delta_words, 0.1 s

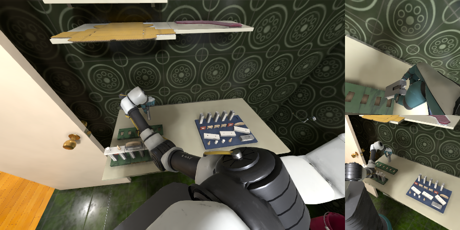R -170 536 568, 0 100 0, 14 0 99, 19, tips 15 23 124, 15 70 125, 6 45 62, -10 43 56, -22 42 51. Base. Head -38 46. Camera 764, 0 72 69, 100 0 0

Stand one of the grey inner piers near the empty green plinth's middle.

R right 0 tipaway 0 close 15t502521495i503479494m500500500r500500500l501499501
